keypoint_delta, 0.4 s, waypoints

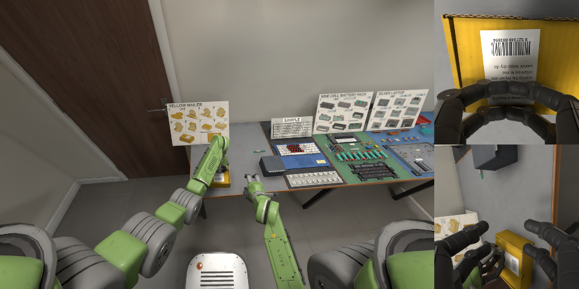R 163 671 335, -1 66 75, 0 75 -66, 46, tips 18 -31 147, 18 31 147, -18 30 146, -18 -30 147. L 12 760 466, 0 100 5, -100 0 0, 0, tips 18 7 129, 18 -4 129, -18 -6 130, -18 5 130. Base. Camera 812, 0 75 66, 100 0 0

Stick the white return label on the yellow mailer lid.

R500499500t500500500i500500500m500500500r500499500 L499506488499500493499500493t500492496i500511494m500513492r500488492 B500500500
